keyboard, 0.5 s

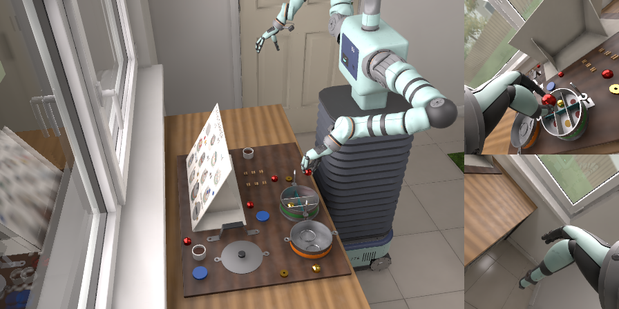R 139 896 2016, 0 100 0, -99 0 -14, 81, tips 13 -10 103, 18 89 104, 3 90 105. L 230 990 1194, -17 99 0, 92 16 37, 11, tips 13 -23 105, 13 -57 105, 6 -37 58. Base. Camera 1954, -3 61 80, 100 4 0

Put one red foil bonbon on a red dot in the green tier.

L> a3 f66 s66 k1 q18 j2 x11
